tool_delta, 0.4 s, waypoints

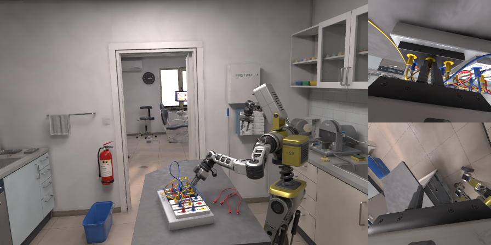R 473 390 2093, -19 97 16, 93 23 -28, 32. L 18 591 1444, -63 77 -12, 18 0 -98, 9. Base. Camera 679, -1 15 99, 100 4 0

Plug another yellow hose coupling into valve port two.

R498496500500500500500 L509500510500504500491 B500500500
